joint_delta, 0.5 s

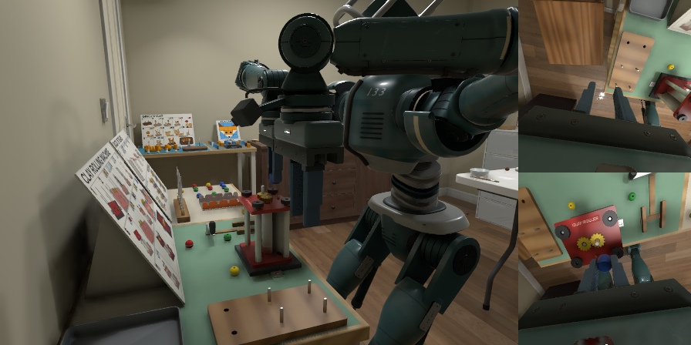R joints 110 8 -98 98 -72 82 89, 375 42 198, 0 -1 -100, -3 -100 1, 23. L joints 125 63 -119 96 -75 92 28, 454 370 227, 0 0 -100, -2 -100 0, 33. Torso joints 365. Base. Camera 633 746 372, -29 -93 -22, -95 30 -1

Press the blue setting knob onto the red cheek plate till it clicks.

R483465491479481483499477 B500500500
